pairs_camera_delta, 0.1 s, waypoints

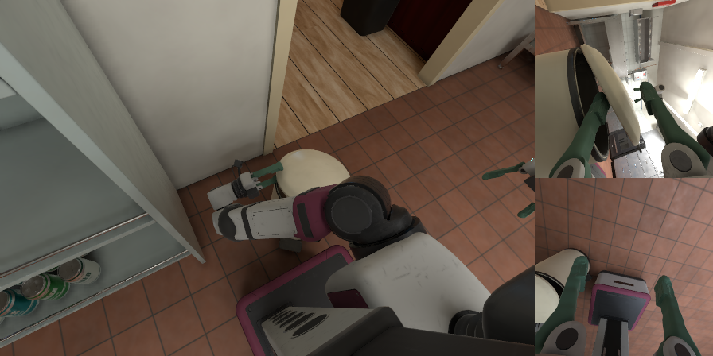R 608 39 659, -7 44 90, 47 81 -36, 100. L 39 -20 834, 92 -39 -2, -20 -44 -87, 49. Camera 1134, 7 -44 -90

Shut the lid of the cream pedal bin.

R: position x=+0 y=+1 z=+0 | L: position x=-17 y=+2 z=+5 rotation rx=+1.0 ry=-5.1 rz=+2.6 grip=-1
